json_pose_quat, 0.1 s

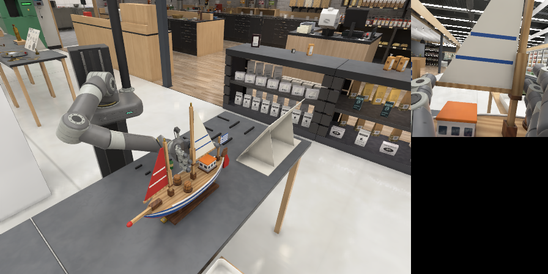R 678 233 197, 92 28 29, 27 -96 6, 149, tips 0 -88 177, 30 96 175, 0 84 179, -30 96 176. Base. Camera 1353 -191 776, -71 46 -53, 54 84 1
{"arm": {"position": [0.678, 0.233, 0.197], "rotation": [0.092, -0.587, -0.106, -0.797], "gripper": 0.149, "thumb": [0.000, -0.088, 0.177], "index": [0.030, 0.096, 0.175], "middle": [0.000, 0.084, 0.179], "ring": [-0.030, 0.096, 0.176]}, "base": [0.000, 0.000, 0.000]}

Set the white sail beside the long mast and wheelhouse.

{"arm": {"position": [0.675, 0.232, 0.198], "ring": [-0.030, 0.097, 0.176]}}
